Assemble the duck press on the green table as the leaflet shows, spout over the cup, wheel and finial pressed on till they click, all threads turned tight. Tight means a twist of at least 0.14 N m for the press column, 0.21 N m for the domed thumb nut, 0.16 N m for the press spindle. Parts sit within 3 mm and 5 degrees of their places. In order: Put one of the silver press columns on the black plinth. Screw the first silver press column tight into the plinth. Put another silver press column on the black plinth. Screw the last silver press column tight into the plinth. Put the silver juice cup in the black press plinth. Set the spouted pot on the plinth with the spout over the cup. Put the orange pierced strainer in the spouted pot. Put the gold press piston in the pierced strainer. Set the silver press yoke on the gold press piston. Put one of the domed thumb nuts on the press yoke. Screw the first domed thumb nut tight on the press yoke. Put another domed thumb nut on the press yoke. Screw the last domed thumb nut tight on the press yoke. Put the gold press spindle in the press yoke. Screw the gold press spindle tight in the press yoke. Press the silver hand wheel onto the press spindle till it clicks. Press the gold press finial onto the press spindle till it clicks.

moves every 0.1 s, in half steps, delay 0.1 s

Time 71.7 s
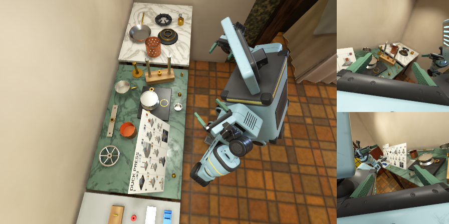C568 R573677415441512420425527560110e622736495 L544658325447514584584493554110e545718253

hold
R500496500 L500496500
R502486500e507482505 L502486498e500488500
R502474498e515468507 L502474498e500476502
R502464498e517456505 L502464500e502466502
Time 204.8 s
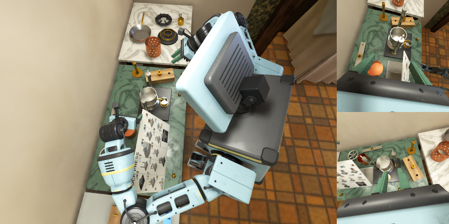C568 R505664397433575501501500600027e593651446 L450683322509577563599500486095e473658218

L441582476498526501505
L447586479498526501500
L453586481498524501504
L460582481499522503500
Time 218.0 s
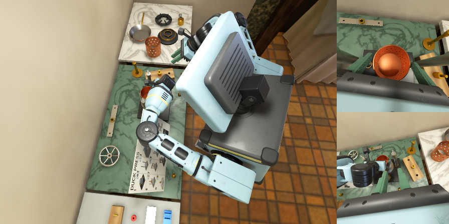C568 R505664397433575501501500600027e593651446 L464717375440579515525500597110e479663293

L506418499501516502500
L502406499499526503500
L501402493499532503500
L501402481501534502500
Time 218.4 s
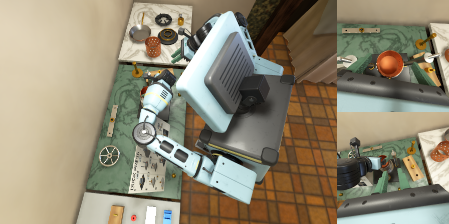C568 R505664397433574501501500600027e593651446 L465697374442578524539501592110e475652286

L500410463501534502500e478452432
L500420447501534502500e477458412
L501434431501534502500
L503446418503534501500
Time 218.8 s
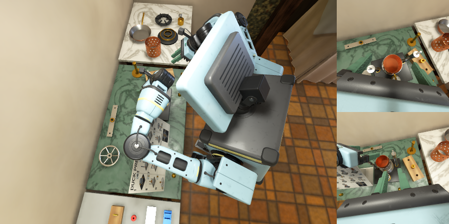C568 R505664397433574501501500600027e593651446 L466680367448577537559501581110e471644274

L502458412503532501500
L501464408501532502500
R495504503 L502470409500532500500
R489510509500502500500 L503474418502530499500
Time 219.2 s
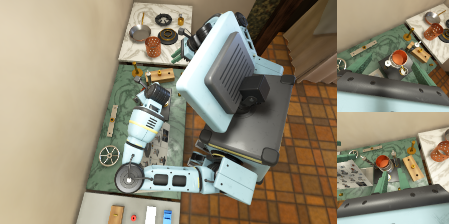C568 R505664397433574501501500600027e593651446 L466668346459575552579501561110e469644242

R476522518500504500504 L502480437502524499500e514506414
R457536530500504500500 L500488459500516500500
R443548541501506502507 L500492479500508500500
R435554548499508503500
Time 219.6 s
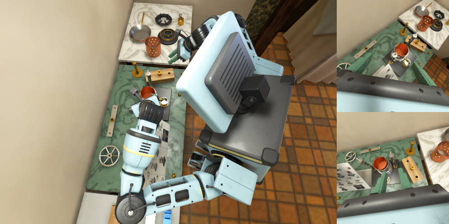C568 R498670402433574503504500600035e591656446 L467664333468574559588501547110e471645228

R432556547499508503503
R430558548499508503500
R430558548500508504504e473524492
R429558549502508503500e470522491
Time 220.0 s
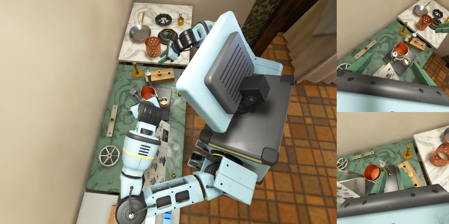C568 R485682411433574506509500600038e587661445 L467664333468574559588500547110e471645228

R430558550501508502503e464524488
R430562550499508503500e463528486
R431560550500508504504e462526485 L499500498
R433562549501508502500
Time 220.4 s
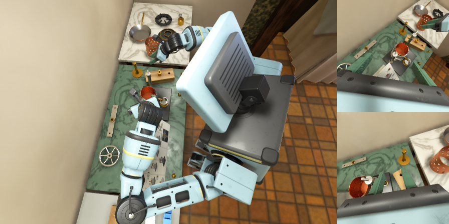C568 R468697424432572510515500599049e577667442 L467664333468574559588500547110e471645228

R431560550501508502503
R431562550501508502500
R435560548501508502503
R439554543502508503500
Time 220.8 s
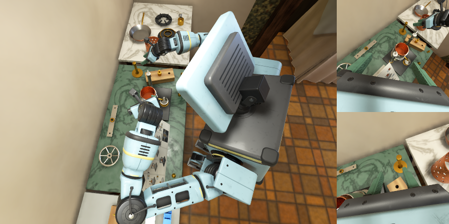C568 R455709433432572514520500598052e569672438 L467664333468574559588500547110e471645228

R452542533502506503500
R470530524501504502500
R484516513
hold
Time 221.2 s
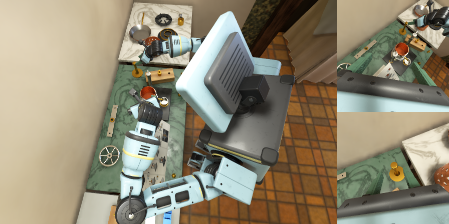C568 R445719441432571518524499597055e559676431 L467664333468574559588500547110e471645228

hold
R500498500
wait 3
R498498501
hold
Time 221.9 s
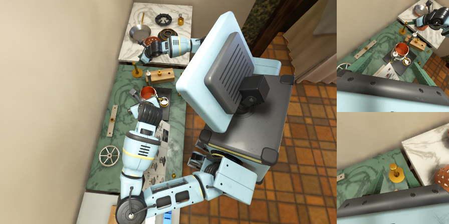C568 R445719441432571518525499597055e559676431 L467664333468574559588500547110e471645228

hold
hold
R496506500
R488516502
R476530506
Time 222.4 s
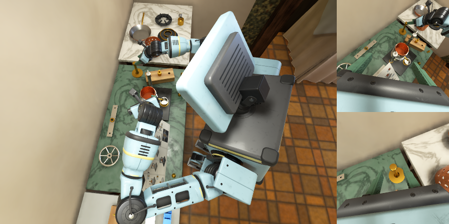C568 R444720442432571518525499597055e558676431 L467664333468574559588500547110e471645228

R468540509
R465544508500502500500
R470544508
R481534506
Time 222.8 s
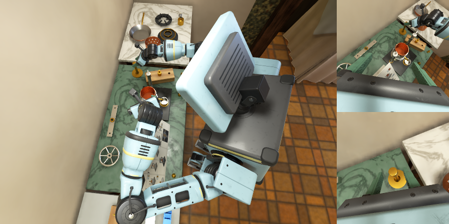C568 R436730444432571518525499597055e549680422 L467664333468574559588500547110e471645228

R489522504
R495510503
hold
hold
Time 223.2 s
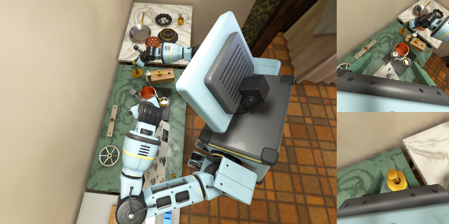C568 R435733444432571518525499597055e547681420 L467664333468574559588500547110e471645228

R500500500500500500493
hold
R500500500500500500493
hold
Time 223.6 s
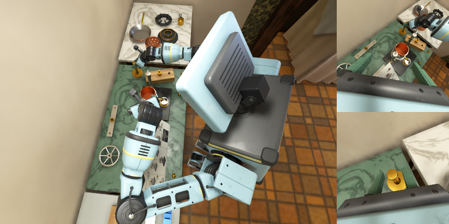C568 R435733444432571518525499597042e547681419 L467664333468574559588500547110e471645228

R500500500500500500493
hold
R500500500500500500493
hold
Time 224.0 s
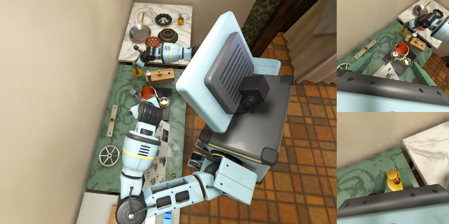C568 R435733444432571518525499597028e547681419 L467664333468574559588500547110e471645228

R500500500500500500493
hold
R500500500500500500493
hold
hold
R500500500500500500504
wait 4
R500486500
R500470496
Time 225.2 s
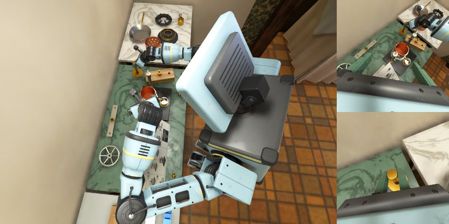C568 R435733444432571519525499597025e547681420 L467664333468574559588500547110e471645228

R497440486
R493418472
R495402462
R496398456
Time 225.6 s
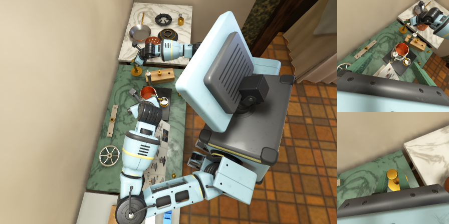C568 R434723441433572519526499597025e548677422 L467664333468574559588500547110e471645228

R497398454e501452511
R499404445499498503500e499454507
R506410437e501460506
R515418428e501466506
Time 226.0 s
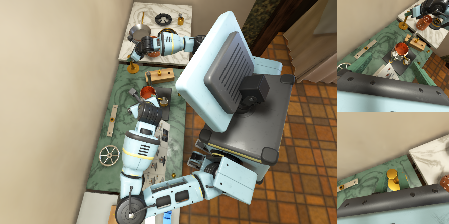C568 R434700429432571518525499597025e548665424 L466664333468574559588500547110e471645228

R524430420e504472507
R530442415e503476505
R536454412e502480503
R540462407e500484500
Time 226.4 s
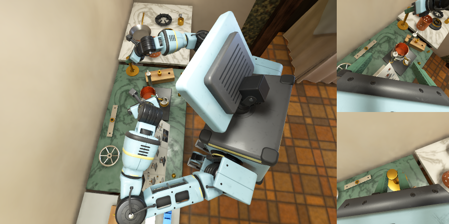C568 R439686412432571518525499597025e548659425 L467664333468574559588500547110e471645228

R543468408e495486496
R546470406e494486494
R552474409e495486496
R560474414
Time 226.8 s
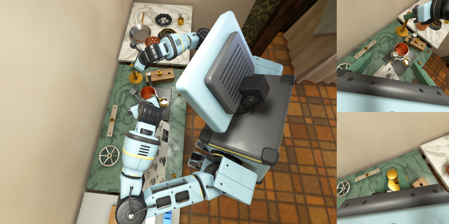C568 R447680394432571518525499597025e548657425 L467664333468574559588500547110e471645228

R566480429
R566484445
R551492467500500500500
R532498484
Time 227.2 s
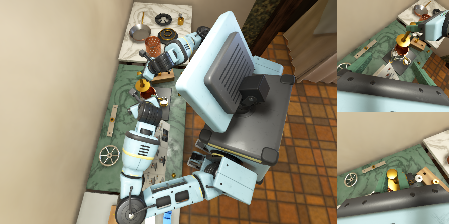C568 R462676377432571518525500597025e548655425 L467664333468574559588500547110e471645228

R516498496
R506498499
hold
hold
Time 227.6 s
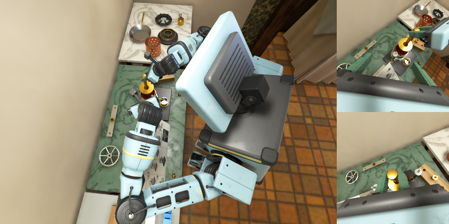C568 R465676376432571518525500597025e548655425 L467664333468574559588500547110e471645228

hold
R501508497
R501520497501500502500
R500536500
R500542500
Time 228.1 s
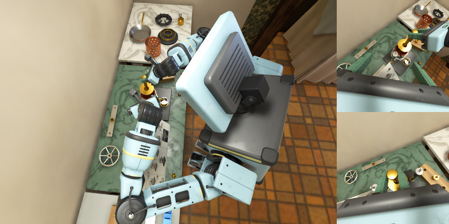C568 R464681376432571518525499597025e548658426 L467664333468574559588500547110e471645228

R500538500
R500526500501500502500e504510503
R502512499e504502503
Re500498500
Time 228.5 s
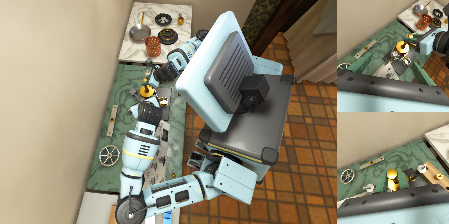C568 R464688376431570518525499597025e549661426 L467664333468574559588500547110e471645228

hold
hold
hold
R502500499
R502504499
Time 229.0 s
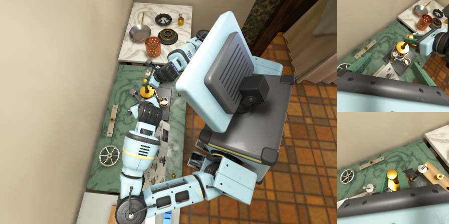C568 R464688376431570518525499597025e549661426 L467664333468574559588500547110e471645228

R500506500
R500506500
R502508499
R502508499
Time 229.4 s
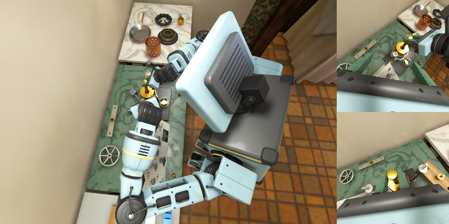C568 R464690376431570518525499597025e549662426 L467664333468574559588500547110e471645228

R502496499
hold
hold
hold
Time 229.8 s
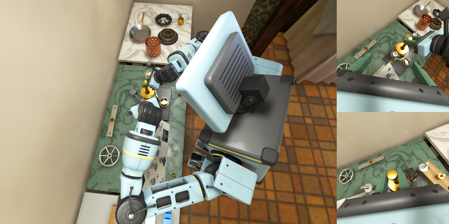C568 R464691376431571518525499597025e549663426 L467664333468574559588500547110e471645228

hold
hold
R498496501
R497496502
R496496500
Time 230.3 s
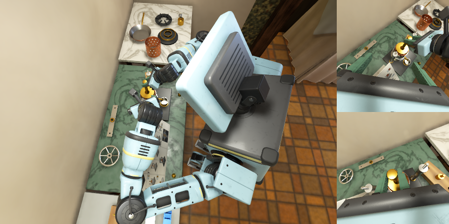C568 R464691376432571518525499597025e549663426 L467664333468574559588500547110e471645228

R498498497
R502498495
R506498494
R508498498498500501500
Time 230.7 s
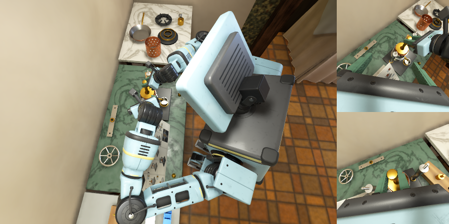C568 R464691375431570518525499597025e548663425 L467664333468574559588500547110e471645228

R507496501
R505496504
R501496506
R498496505
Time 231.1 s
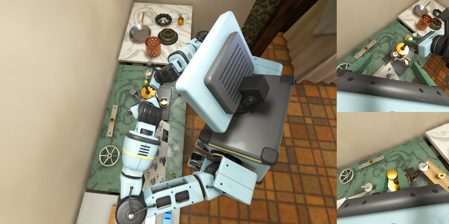C568 R465691376431571518525500597025e549663426 L467664333468574559588500547110e471645228

R496496505
R496496500
R496496497
hold
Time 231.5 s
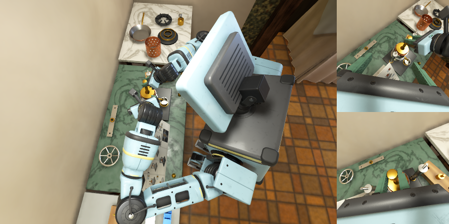C568 R464691376432571518525500597025e549663426 L467664333468574559588500547110e471645228

R503496496
hold
R503498498
hold
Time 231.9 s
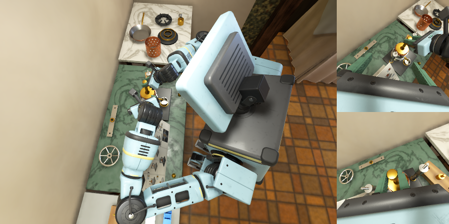C568 R464691376431571518525500597025e549663426 L467664333468574559588500547110e471645228

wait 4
R502500499
R502502499
R502504499
R502502499
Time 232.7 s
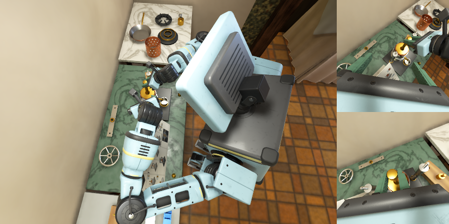C568 R464692376431571518525500597025e549664426 L467664333468574559588500547110e471645228

hold
hold
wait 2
R500506500
R500516500
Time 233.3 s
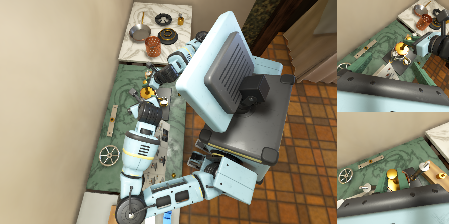C568 R464693376431570518525500597025e549664426 L467664333468574559588500547110e471645228

R503530501
R503534501
R502538499
R502538499
